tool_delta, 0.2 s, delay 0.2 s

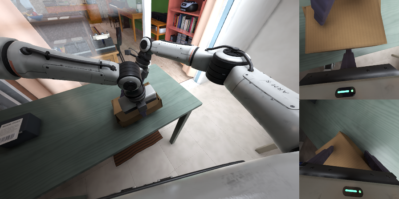R -108 400 395, -40 88 -25, 42 42 80, 128. L -29 411 269, 9 98 19, 89 -17 43, 0. Base. Head -12 49. Camera 1299, 0 75 66, 100 0 0

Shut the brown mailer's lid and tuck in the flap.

R484508508510503500499 L512505512500504499500 B500500500 E500500
